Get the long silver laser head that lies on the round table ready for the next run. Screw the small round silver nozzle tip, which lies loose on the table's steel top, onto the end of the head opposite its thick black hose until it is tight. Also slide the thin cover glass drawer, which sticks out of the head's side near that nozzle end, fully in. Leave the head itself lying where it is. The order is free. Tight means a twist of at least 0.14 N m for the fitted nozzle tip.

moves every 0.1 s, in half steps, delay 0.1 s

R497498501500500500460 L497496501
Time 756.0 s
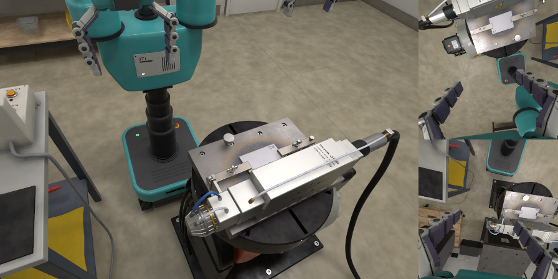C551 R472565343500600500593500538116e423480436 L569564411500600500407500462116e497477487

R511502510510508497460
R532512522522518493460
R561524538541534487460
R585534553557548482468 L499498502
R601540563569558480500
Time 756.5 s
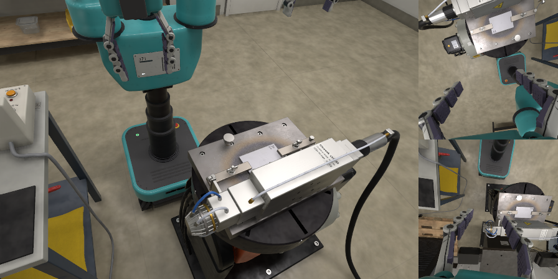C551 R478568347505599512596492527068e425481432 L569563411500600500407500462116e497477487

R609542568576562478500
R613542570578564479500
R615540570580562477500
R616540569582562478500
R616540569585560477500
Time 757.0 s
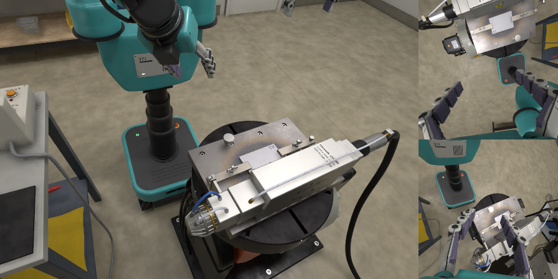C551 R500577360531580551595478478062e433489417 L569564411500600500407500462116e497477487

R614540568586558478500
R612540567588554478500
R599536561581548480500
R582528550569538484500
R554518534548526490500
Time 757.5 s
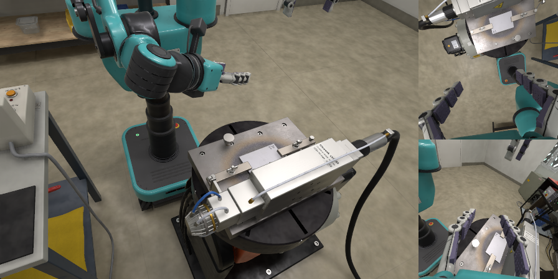C551 R522585372562540568576491436062e441500403 L569564411500600500407500462116e497477487

R529508519528514493500
hold
hold
hold
hold
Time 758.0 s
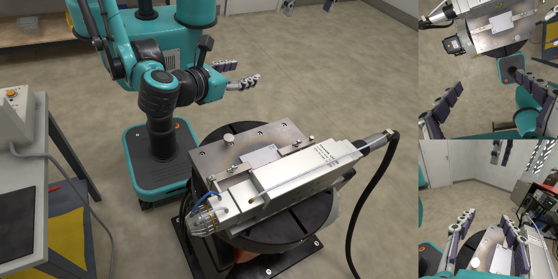C551 R527587375569526568570500429062e445506399 L569564411500600500407500462116e497477487

hold
hold
R497494503
hold
hold
R497496503
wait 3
R497502501e501508498 L497502501e503506497
R497512501e501518498 L497512501e503516497
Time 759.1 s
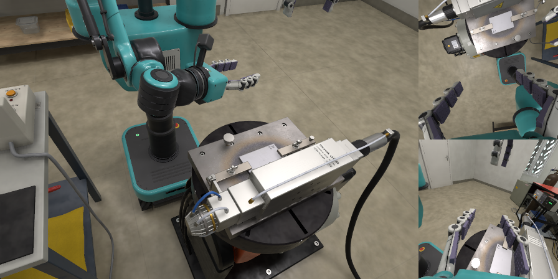C551 R527587376569526568570500429062e445506399 L569564411500600500407500462116e497477487

R497526501e501532498 L497526501e503530497
R497540501e501546498 L497540501e503544497
R497552501e501556496 L497552501e503552497
R497564501e503564492 L497564501e504556495
R497562501e503564492 L497562501e504556495
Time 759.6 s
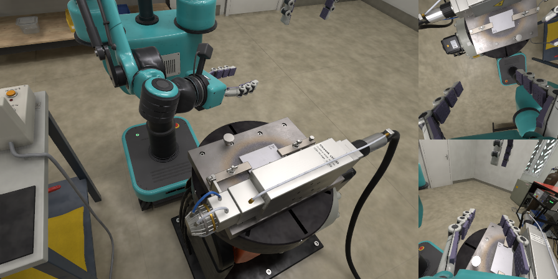C551 R527593376569526568570500429062e445512399 L569570411500600500407500462116e497482487

R497558501e501562496 L497558501e504556495
R497554501e501558498 L497552501e503556497
R497550503e500556500 L497550503e503556497
R497552501e501558498 L497552503e503556497
R497550501e500556500 L497550501e503556497
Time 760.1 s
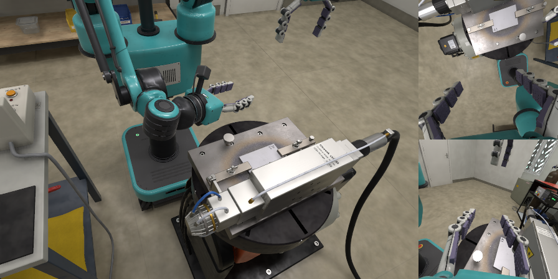C551 R527606376569526568570500429062e445525398 L569583411500600500407500462116e497495487

R497550501e500556500 L497550501e503556497
R497552501e501556498 L497552501e503556497
R497552501e501556498 L497552501e503556497
R499550502e501556498 L497550501e503554497
R499548502e500554500 L499548502e503554497
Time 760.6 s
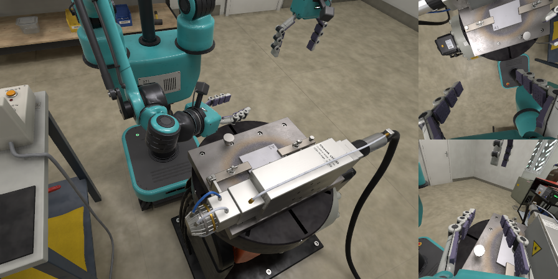C551 R527616376569526568570500429062e445534398 L569593411500600500407500462116e497504487

R499550502e500554500 L497548501e503554497
R497548501e500554500 L497548501e503554497
R497550501e500556500 L497548501e503554497
R497548501e500554500 L497548501e503556499
R497550501e500556500 L497550501e503556497
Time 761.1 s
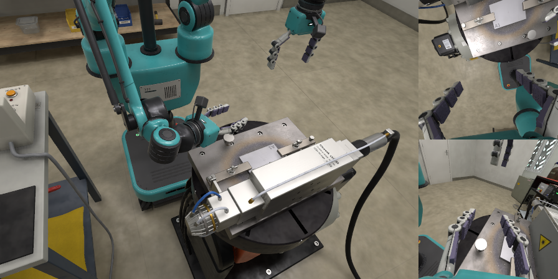C551 R527626376569526568570500429062e445544398 L569603411500600500407500462116e497514487

R497550501e500556500 L499550504e503556499
R497552501e501556498 L499552504e503556497
R497550501e500556500 L499550502e503554497
R497544501e499552502 L497544501e501554498
R497536501e496546505 L497536501e500554500
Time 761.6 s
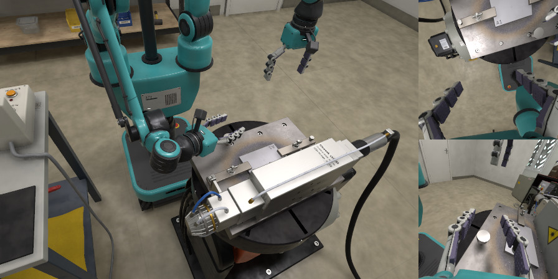C551 R527636376569526568570500429062e445555398 L569613412500600500407500462116e497525487

R497524501e496534505 L497524501e500540500
Le501524498
R499502502 L497502501
hold
hold
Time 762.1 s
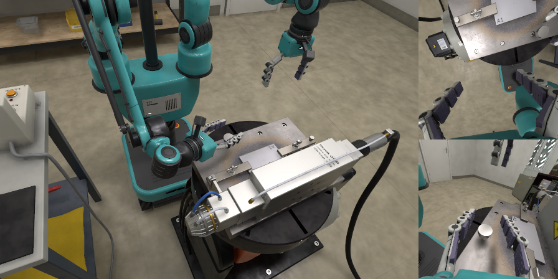C551 R527642376569526568570500429062e445561399 L569618411500600500407500462116e497532487

hold
R498514499
R498532499
R498552499500502500500
R498560499
R498556499
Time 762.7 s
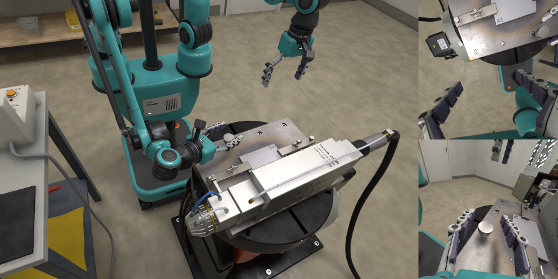C551 R527646375569526568570500428062e446563397 L569619411500600500407500462116e497532487

R497542501
R497524501
hold
R497502501
hold
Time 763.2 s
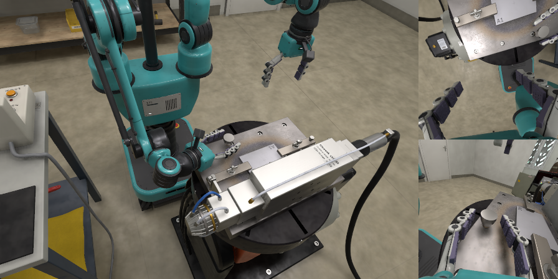C551 R527654375570526567569500428062e448569394 L569619411500600500407500462116e497532487

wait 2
R497498501499500502460
R497498501500500500460
R497496501500500500460
R499496502500500500460
R499496502500500500460
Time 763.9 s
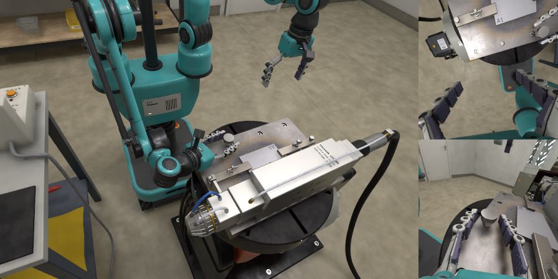C551 R527654375570526567569500428034e448569394 L569619411500600500407500462116e497532487

R499496502500500500490
R497496501500500500490
R497498501500500500490
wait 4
R495484496491504507500
R487470489483510519500
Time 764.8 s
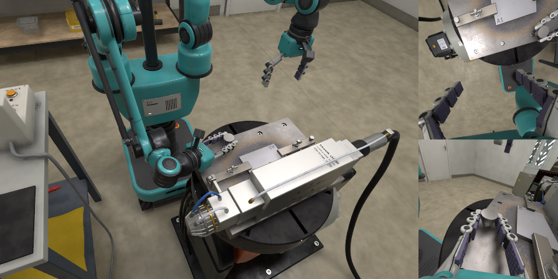C551 R527654375569526567569500428034e448569394 L569619411500600500407500462116e497532487

R463458468470522536500
R432454446460532547500
R403462419455542556500
R386470398454546558500
R379482381457548557500
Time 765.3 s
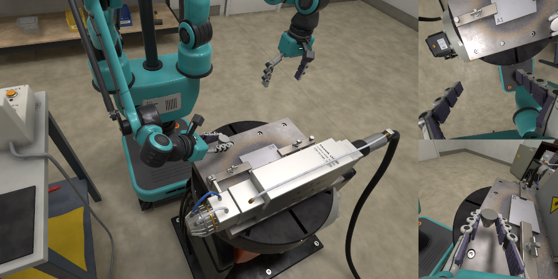C551 R517648366568557546556500417034e435548410 L569619411500600500407500462116e497532487

R378490372459546556500
R383494363460542554500
R391494359458540553500
R402494351456536552500
R415492345452532553500
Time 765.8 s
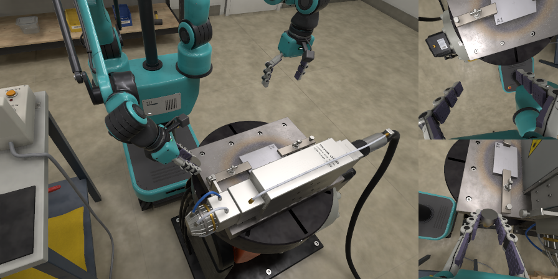C551 R497646343552585512533493406034e428542418 L569619411500600500407500462116e497532487

R433488336447526553500
R455484333442520556500
R488478337437510558500
R515474350435500558500
R534476385441492551500
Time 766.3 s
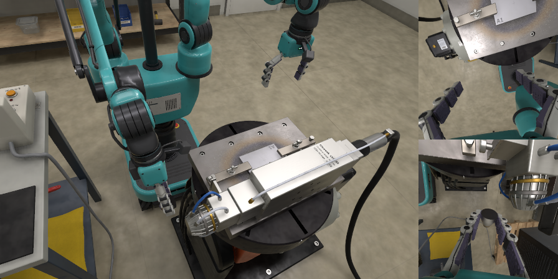C551 R485645312518595475524471407034e431544416 L569619411500600500407500462116e497532487

R537480424454488539500
R529488461470490525500
hold
R506496494
hold
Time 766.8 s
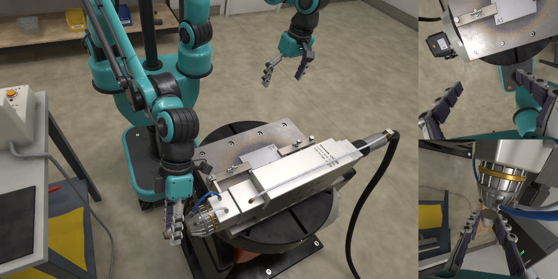C551 R490642296496586448538454420034e440549412 L569619411500600500407500462116e497532487

hold
hold
R501498503
R503498503501498498500
R506498506
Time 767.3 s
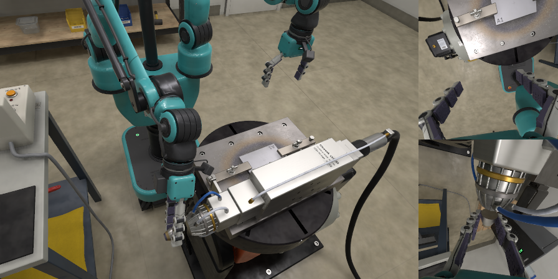C551 R491642296496585448539453421034e440549412 L569619411500600500407500462116e497532487

R508498507
R510498508
R512496508
R512496508
R512496508
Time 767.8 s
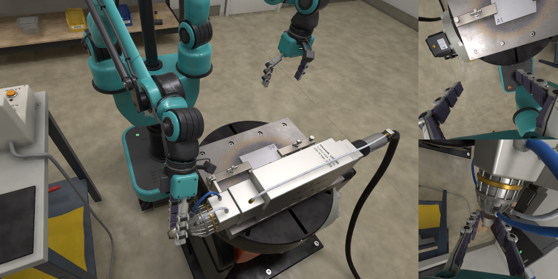C551 R493642297497585448539453421034e441549412 L569619411500600500407500462116e497532487

R510496508
R511496506
R509496505
hold
hold
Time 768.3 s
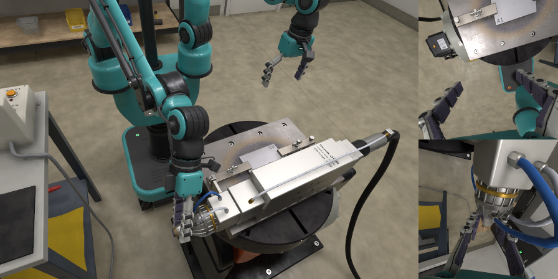C551 R495642298497585448539453421034e442549412 L569619411500600500407500462116e497532487

R497498501
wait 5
R497498501489500494500
R497500501477500488500
R497500501459500479500
R497500501448500473500
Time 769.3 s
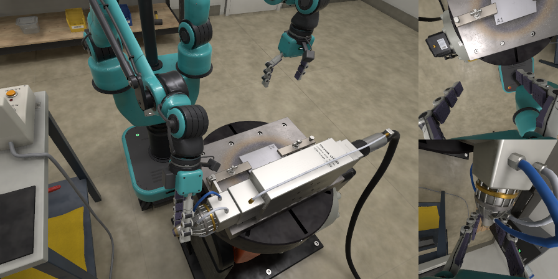C551 R495642298499583444538449423034e441548414 L569619411500600500407500462116e497532487

R497502501442500471500
R497502501440500470500
R497502501440500470500
R497502501440500470500
R497502501450500474500
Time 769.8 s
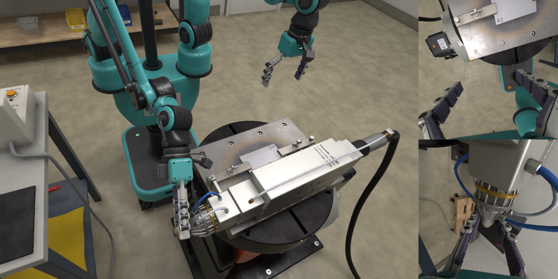C551 R495642299513554417525417450034e441546416 L569619411500600500407500462116e497532487

R497502501459500479500
R497500501
R497500501487500493500
hold
hold
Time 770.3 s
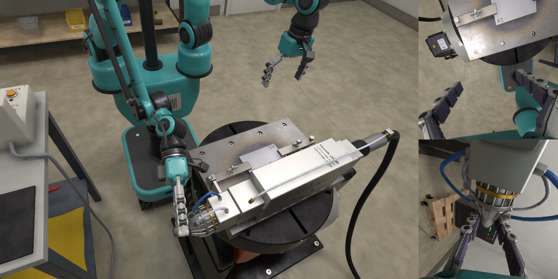C551 R495643299518529406513405473034e445552410 L569619411500600500407500462116e497532487

hold
hold
R496500501
R494500500
hold
hold
hold
R497496501500500500500
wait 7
R497496501500500500534
hold
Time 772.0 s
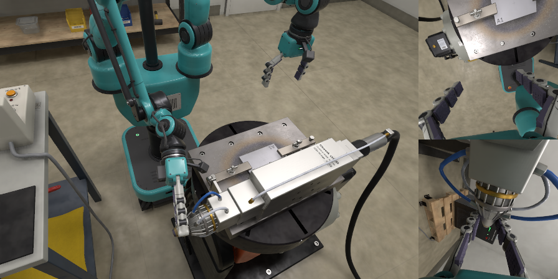C551 R495643299518528406513404474034e446552410 L569619411500600500407500462116e497532487

hold
hold
hold
hold
hold
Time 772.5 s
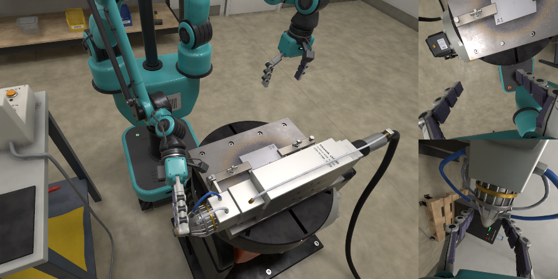C551 R495643299518528406513404474068e446552410 L569619411500600500407500462116e497532487

R490498503503496491500
R480498503508490477500
R471496505513484464500
R468494506513480458500
R470490506513480458500
R475490506514482460500
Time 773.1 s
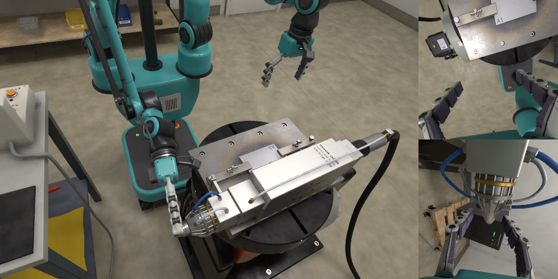C551 R492643299529530409501405469068e441550410 L569619411500600500407500462116e497532487

R478490503515482465500
R480492502515484465500
R478492501517482464500
R476492502520480461500
R472492501533474450500
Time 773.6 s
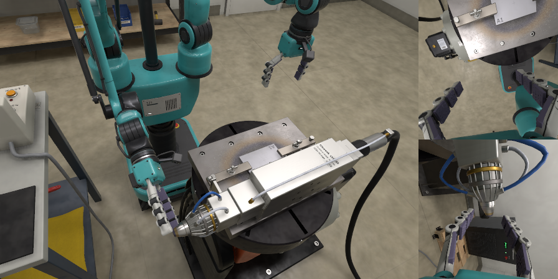C551 R487642300546529416482411459068e434549408 L569619411500600500407500462116e497532487

R469492498544468437500
R469490493558460425500
R468488489570456421500
R471490486582452423500
R478492484591450428500
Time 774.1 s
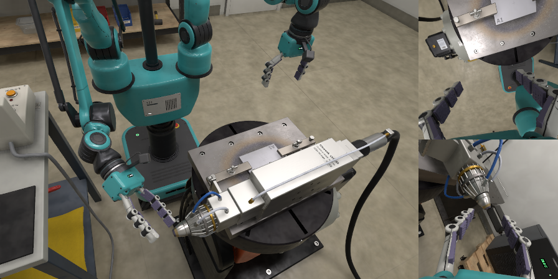C551 R482642298573528438462441429068e423552401 L569619411500600500407500462116e497532487

R488498485599450435500
R499500485604450446500
R510504489611448457500
R520504490614448466500
R531504496616448478500
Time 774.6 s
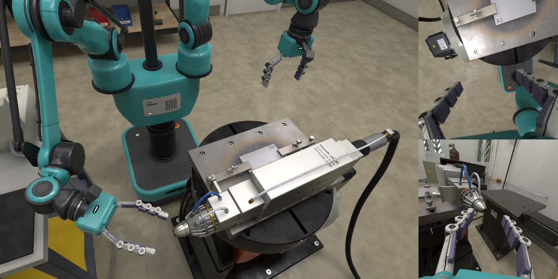C551 R480642295597517482480513403068e415568385 L569619411500600500407500462116e497532487

R540504501617448488500
R548502509617450499500
R553502512616452509500
R552500516605458514500
R545498518588468516500
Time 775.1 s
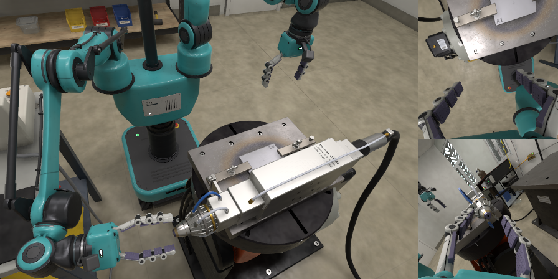C551 R488643294596506526511580441068e419594372 L569619411500600500407500462116e497532487

R531498515560480515500
R518496510535490510500
R506496506
hold
hold
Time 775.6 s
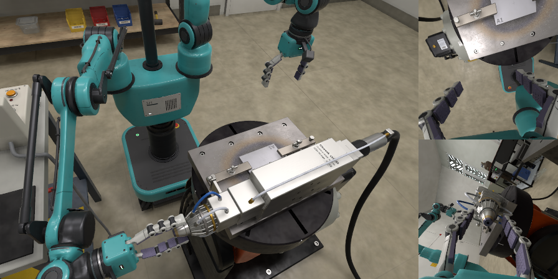C551 R494643297591500541509598481068e423608369 L569619411500600500407500462116e497532487

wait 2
R499496502500500500460
R499496502500500500460
R499496502500500500460
R499496502500500500460
R499496502500500500460
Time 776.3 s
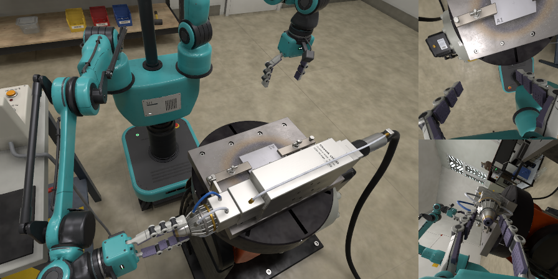C551 R494643297591500541509598482035e423608369 L569619411500600500407500462116e497532487

R499498502500500500490
R499498502498500499490
R499498502498500499490
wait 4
R499498502476500489500
R499498502450500478500
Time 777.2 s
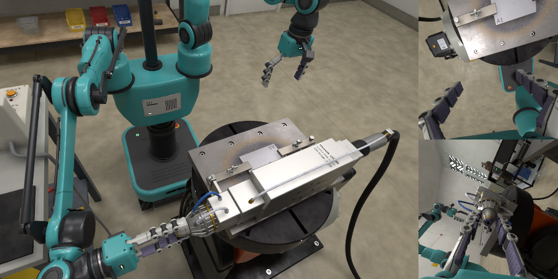C551 R494643297591499541510597479034e423608369 L569619411500600500407500462116e497532487

R499498502415500464500
R499498502391500453500
R499498502377502446500
R499498502370502443500
R499498502367504444500
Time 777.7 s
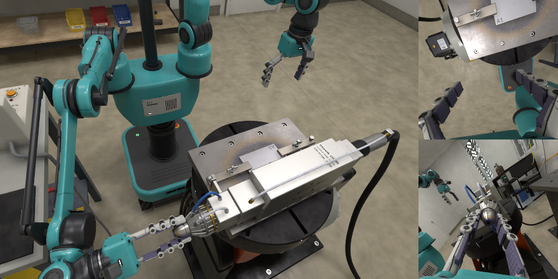C551 R494643297591498542534564431034e423609369 L569619411500600500407500462116e497532487

R499498502367504444500
R499498502367504444500
R499498502368504442500
R499498502366504442500
R499498502366504440500
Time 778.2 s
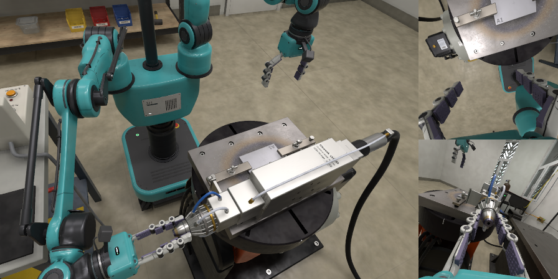C551 R494643297591499542540471413034e423609369 L569619411500600500407500462116e497532487

R499498502366504440500
R499498502368502441500
R499498502368502441500
R499498502368502442500
R499498502366502442500
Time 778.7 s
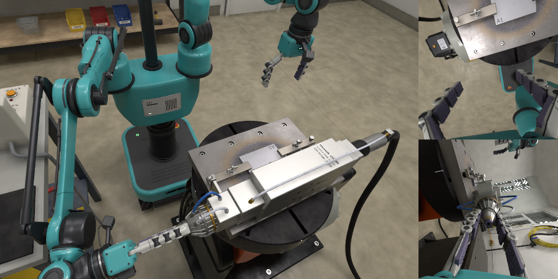C551 R494643297591499542511404473034e423609369 L569619411500600500407500462116e497532487

R499498502366502442500
R499498502365502444500
R499498502367502444500
R499498502367502444500
R499498502367504444500
